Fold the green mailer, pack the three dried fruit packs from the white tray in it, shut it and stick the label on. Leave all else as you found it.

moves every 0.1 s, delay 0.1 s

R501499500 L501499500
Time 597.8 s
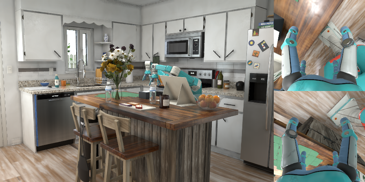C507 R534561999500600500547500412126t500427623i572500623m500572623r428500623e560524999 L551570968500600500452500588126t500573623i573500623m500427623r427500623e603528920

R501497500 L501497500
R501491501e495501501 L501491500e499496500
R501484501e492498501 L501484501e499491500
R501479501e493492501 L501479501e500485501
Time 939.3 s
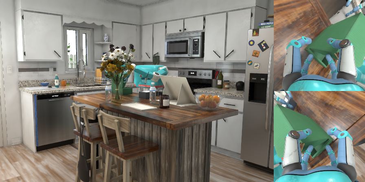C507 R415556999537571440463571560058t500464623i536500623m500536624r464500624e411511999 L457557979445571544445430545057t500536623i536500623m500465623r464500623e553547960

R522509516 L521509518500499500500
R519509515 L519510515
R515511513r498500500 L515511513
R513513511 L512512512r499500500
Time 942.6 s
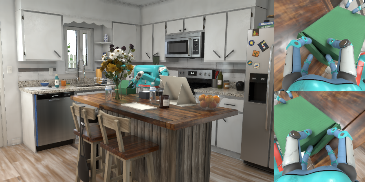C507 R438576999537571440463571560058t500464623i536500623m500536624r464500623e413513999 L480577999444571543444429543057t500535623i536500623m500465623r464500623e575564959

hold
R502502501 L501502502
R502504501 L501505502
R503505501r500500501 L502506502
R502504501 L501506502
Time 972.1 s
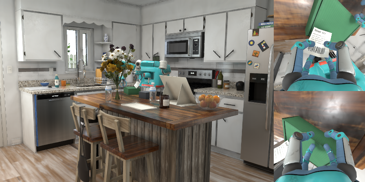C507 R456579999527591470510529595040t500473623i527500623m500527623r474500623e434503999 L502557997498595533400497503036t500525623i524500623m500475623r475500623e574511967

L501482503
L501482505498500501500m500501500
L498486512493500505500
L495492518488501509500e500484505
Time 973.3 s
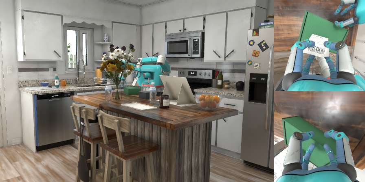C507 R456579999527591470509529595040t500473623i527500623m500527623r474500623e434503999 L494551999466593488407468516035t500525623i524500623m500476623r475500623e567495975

L493502520486502510500
L493501519486502510500
L496500512491501507500m500500501
hold
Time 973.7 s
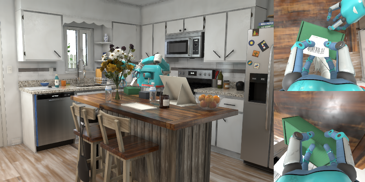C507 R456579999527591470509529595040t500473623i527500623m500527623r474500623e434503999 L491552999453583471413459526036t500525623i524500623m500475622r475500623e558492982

L501499501
hold
hold
hold
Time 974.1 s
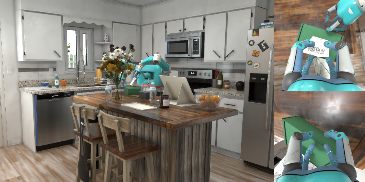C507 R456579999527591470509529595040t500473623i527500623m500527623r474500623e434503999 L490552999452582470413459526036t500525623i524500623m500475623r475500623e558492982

hold
hold
Lm500501500
R500497501t500505500i495500500m500495500r504500500 L498500500e500498501
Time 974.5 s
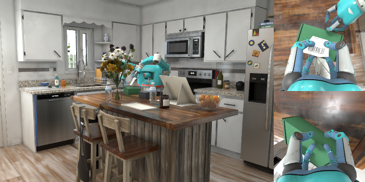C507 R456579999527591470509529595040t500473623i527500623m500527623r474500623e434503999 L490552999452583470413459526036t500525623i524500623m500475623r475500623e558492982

R500492502 L491503497
R499488503t500506500r504500500 L484505495
R501487503t500505500i495500500m500495500r504500500 L482508494
R504487501499499499500t500502500i498500500m500498500r502500500 L484511495
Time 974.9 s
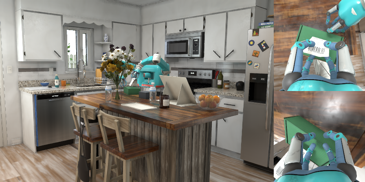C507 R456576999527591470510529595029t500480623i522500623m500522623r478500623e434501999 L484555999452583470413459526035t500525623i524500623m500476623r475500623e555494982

R508488499498499498500t500505497i492500497m500492497r507500497 L492515498
R510490498498499498500t500501500i498500500m500498500r503500500 L499517500
R513493497498498498500t500506498i492500497m500492497r508500497 L505517502m500499500
R515496496498498498500t500510496i486500494m500486494r513500494 L508516503
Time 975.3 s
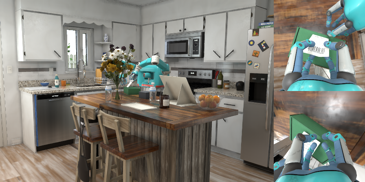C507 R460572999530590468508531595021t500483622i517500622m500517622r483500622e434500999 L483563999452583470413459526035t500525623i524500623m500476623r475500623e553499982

R516499496t500498501i501500501m500501501r499500501 L509516503
R515499496499499499500t500495502 L509516503
R514500496i509500504m500509504 L509515503
R513501496499499499500 L508514503
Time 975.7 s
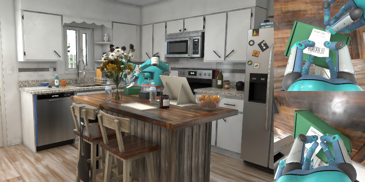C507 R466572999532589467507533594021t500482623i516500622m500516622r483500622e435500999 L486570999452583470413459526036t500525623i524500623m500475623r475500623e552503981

R512502496 L506512502e498505499
R512503497 L505510502e498503500
R512502497 L505509502
R513503497 L505508502
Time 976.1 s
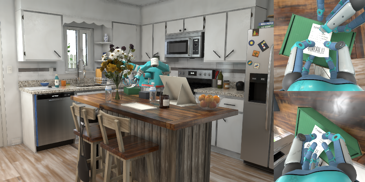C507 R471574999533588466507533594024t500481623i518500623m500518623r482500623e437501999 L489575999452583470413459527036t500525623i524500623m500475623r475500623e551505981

R513507498
R511510499
R507510500 Lm500501499
R504508501
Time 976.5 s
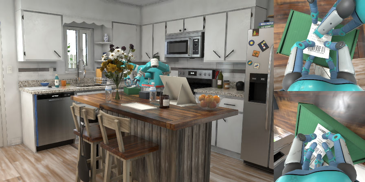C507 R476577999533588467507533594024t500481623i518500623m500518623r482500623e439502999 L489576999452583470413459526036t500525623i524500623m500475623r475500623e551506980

R502506501
R501505501
R501505501 L501499501
R501506501
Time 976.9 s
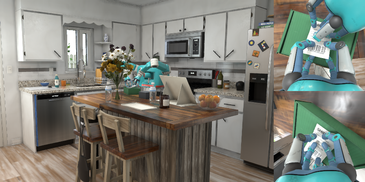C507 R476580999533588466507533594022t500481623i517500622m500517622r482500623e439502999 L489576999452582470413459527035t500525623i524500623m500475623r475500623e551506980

Ri503500502 Lm500500501
Rm500503502
R501504501i505500503m500504503
Ri506500503m500505503
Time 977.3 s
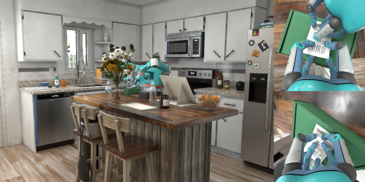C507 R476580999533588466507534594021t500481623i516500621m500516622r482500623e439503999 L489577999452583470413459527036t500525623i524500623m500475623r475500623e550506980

hold
Ri507500503m500506503
Rm500507503 L500499499
Ri508500504
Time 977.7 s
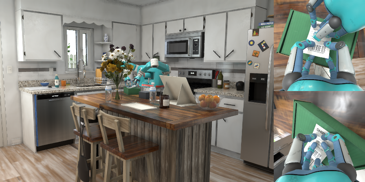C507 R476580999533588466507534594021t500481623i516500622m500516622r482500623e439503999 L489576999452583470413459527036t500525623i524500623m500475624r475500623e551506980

Ri509500504m500508504 L500499499
Ri510500504m500509504
hold
Ri511500504m500510504 Lm500499499
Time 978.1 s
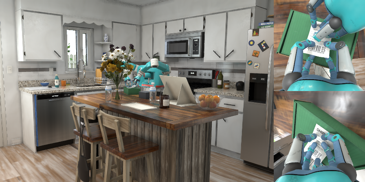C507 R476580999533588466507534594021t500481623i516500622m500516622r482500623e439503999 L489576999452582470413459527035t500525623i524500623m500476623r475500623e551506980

Ri512500504m500511504 L501499500500500499500
Ri512500505 L503499500501500498500
Ri513500505m500512504 L504500501501500497500
Ri514500505 L506500502501500496500
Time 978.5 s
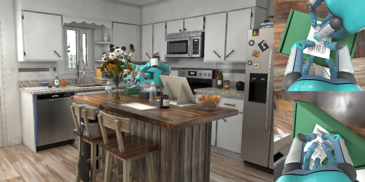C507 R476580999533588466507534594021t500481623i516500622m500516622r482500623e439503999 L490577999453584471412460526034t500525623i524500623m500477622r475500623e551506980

Rm500513504 L507500502501500496500m500497501
Ri515500505 L505500502501500496500m500499501
Ri515500505m500513505 L503500501501500497500
Ri516500505
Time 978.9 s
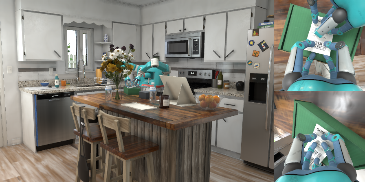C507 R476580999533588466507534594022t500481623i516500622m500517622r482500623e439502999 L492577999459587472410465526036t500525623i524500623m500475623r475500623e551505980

Rm500514505
Ri517500505
Rm500514504
L502499501
Ri517500504m500515504 L506500502
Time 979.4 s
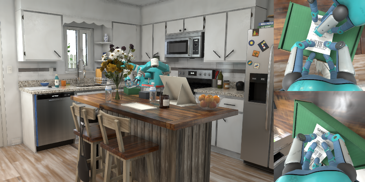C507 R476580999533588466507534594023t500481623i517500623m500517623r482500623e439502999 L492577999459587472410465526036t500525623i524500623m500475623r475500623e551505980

Ri518500504 L509499502
L510497502
Rm500515504 L511493503
Ri517500505 L512489504500500499500
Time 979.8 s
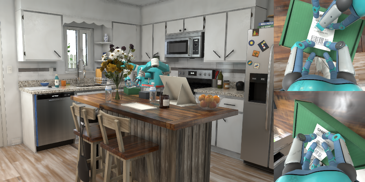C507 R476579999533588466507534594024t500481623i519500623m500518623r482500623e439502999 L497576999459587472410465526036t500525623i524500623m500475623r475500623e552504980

L511484499503502497500
Ri517500505 L509479492507504494500
L509478485511505491500
L508479480512506490500e537493484
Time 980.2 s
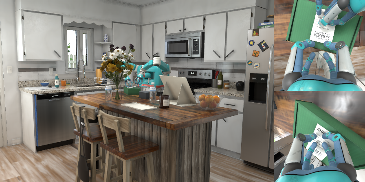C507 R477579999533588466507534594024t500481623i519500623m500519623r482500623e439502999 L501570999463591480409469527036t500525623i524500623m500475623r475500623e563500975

L506484476512507491500
L505488473512507491500
L505491470513506490500
L504492469512506490500
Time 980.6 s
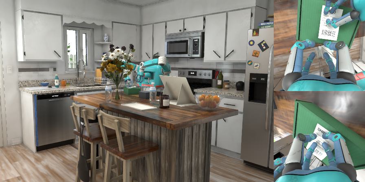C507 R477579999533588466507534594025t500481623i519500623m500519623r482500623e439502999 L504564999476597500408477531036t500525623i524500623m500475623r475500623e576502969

L504493469512507490500
Rm500513504 L505493470512507490500
L505492470512507490500
L505492470512507491500
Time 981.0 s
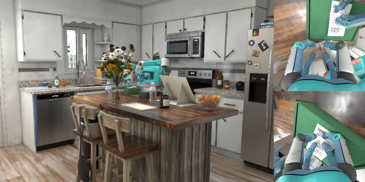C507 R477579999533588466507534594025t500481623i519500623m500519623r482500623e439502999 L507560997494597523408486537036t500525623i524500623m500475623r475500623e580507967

Ri516500505 L505493469512507491500
L505493470511506490500
L503495480508505493500
L501497492
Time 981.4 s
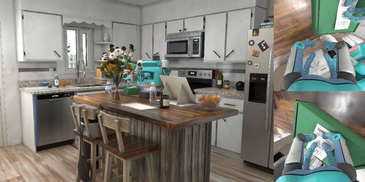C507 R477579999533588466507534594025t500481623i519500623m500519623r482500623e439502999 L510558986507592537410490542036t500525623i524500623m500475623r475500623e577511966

Rm500512504
L500499500
hold
hold
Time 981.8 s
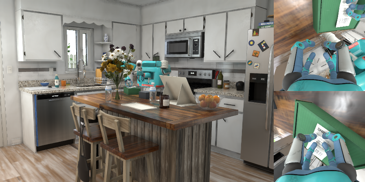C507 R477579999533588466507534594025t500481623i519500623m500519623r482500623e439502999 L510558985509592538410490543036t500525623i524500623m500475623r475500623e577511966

hold
L499500499
hold
Rm500511503
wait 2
R499501502t500494500i522500503m500517502r494500500
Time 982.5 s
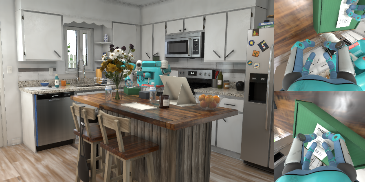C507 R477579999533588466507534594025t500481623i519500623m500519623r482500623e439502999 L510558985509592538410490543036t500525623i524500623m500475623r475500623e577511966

R500495501501500501500t500492500i526500503m500521502r491500501
R502493500502503502500i525500502m500520501
R505494500504507504500i519500500r495500500
R507494499505509505500i512500499m500501499
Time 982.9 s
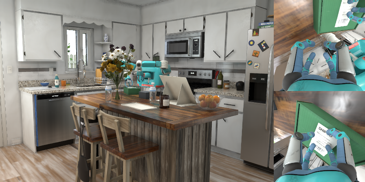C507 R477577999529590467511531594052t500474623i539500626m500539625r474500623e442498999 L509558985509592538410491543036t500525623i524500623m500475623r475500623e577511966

R509494499505509504500i504500499m500490499
R514494502503512502500i489500499m500488498e523477491
R520495506501516501500i484500499m500490499e528471493
R524498508500517501500i485500498m500494499
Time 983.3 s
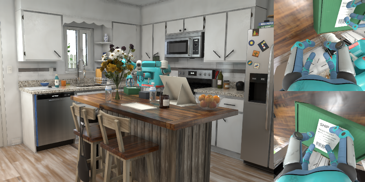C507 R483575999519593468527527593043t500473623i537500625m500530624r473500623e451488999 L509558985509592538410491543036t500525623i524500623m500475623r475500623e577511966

R524502508500516500500i490500498
R517508506500512500500i495500499
R510512504500507500500
R504509502
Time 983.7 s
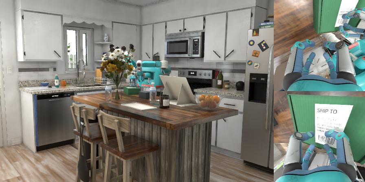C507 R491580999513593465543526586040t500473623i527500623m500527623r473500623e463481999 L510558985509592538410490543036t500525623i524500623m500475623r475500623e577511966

hold
hold
R501500501500500500500
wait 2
R501502501i501500501
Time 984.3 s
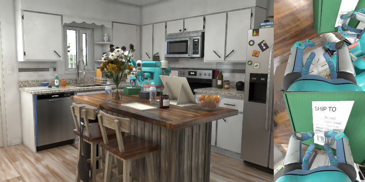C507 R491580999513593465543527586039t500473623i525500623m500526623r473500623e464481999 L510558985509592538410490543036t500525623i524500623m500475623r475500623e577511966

hold
R500495502i502500501m500501500
R499489504
R497489509
R495496514i500500499
R496505511i499500500
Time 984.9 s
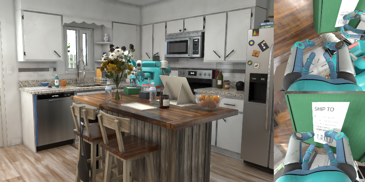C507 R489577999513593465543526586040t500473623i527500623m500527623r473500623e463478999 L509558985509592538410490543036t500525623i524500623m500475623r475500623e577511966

R498511506
R500509502
R501502500
R502495498i502500501
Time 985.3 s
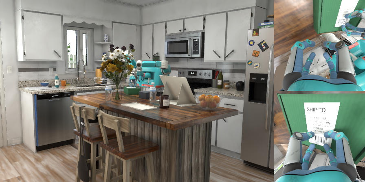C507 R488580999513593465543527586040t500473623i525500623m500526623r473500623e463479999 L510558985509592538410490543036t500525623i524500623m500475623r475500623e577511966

R504488492
R507489478
R510496469
R508506475
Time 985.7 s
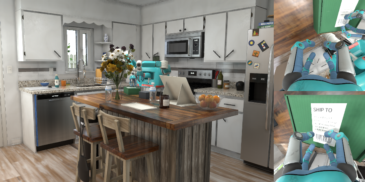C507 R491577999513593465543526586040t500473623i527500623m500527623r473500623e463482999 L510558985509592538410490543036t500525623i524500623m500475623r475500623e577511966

R504512487
R501509497
R500501501
R497495500
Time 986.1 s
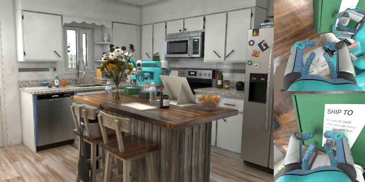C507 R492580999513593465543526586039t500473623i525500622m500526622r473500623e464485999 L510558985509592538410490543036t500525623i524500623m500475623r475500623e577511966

R491488498i503500501m500501501
R476489493
R466496490
R473505492i500500499
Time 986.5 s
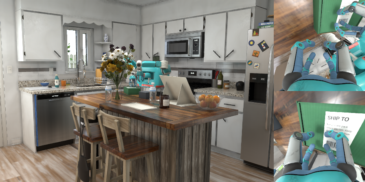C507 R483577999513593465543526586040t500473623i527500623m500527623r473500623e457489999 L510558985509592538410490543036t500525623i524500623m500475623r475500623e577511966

R486510496i499500500
R497507499
R500502501i501500501
R500496504
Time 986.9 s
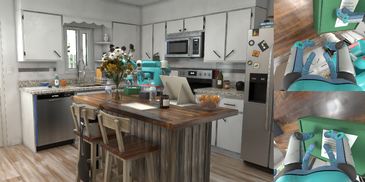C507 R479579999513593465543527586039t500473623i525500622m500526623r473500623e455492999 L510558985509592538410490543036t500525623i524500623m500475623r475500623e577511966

R498490510
R495490523
R493496533 L501498502
R494504526
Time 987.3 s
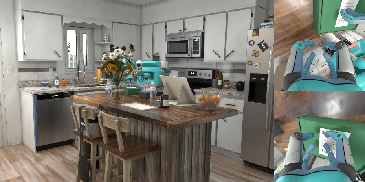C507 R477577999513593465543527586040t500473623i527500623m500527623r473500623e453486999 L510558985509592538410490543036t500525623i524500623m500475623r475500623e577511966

R497510512
R500508503
hold
hold
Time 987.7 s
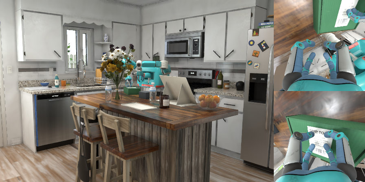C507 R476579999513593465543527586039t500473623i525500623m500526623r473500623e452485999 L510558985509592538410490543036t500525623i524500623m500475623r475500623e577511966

hold
hold
R501495505i503500501
R503489512m500502501
R506489525m500501500
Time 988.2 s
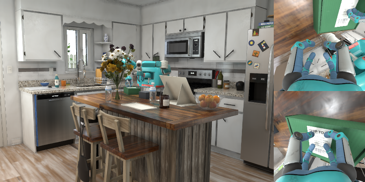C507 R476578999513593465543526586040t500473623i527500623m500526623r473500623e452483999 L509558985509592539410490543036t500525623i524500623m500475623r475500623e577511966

R509496537i499500500
R508504530i499500500
R504509514
R501509504
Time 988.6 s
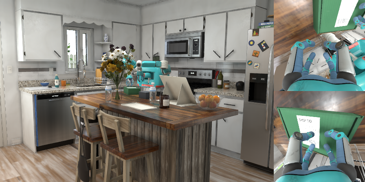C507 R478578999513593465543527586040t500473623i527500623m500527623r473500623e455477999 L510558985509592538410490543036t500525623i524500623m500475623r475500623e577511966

R500505501
R498503500500498500500
R496503498500496500500
R493502495500494500500i502500501
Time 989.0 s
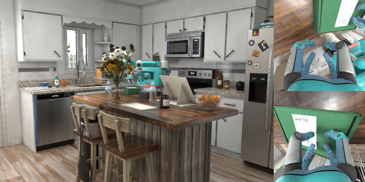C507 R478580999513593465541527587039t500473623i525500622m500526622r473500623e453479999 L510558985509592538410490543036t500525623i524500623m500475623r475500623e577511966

R489502493500492500500i504500501
R487502491500491500500
R486502491500490500500i505500502m500502502
R486502491500489500500i506500502
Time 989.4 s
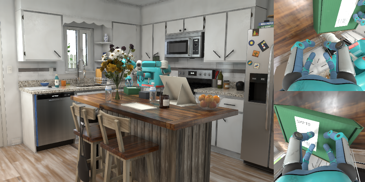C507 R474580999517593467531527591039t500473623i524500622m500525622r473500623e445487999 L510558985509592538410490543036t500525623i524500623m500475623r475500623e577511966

R486503491500489500500m500503502
R487503491500491500500i507500502
R488503492500492500500m500504502
R490504493500493500500i508500502
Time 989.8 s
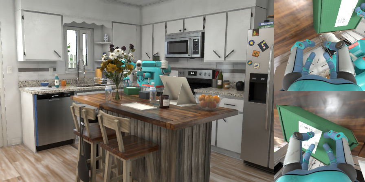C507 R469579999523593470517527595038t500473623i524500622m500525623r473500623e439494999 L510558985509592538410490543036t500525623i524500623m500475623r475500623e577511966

R492504495500494500500i508500503
Ri509500503m500505502
R497504499
Ri510500503
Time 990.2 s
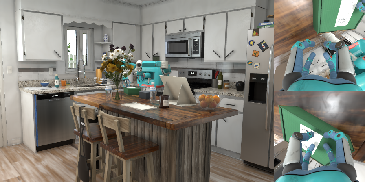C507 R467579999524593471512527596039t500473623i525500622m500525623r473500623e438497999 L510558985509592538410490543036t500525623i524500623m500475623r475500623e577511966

Rm500506502
Ri510500503
Ri511500503e493512501
Re488521504
Ri501500500e486527505
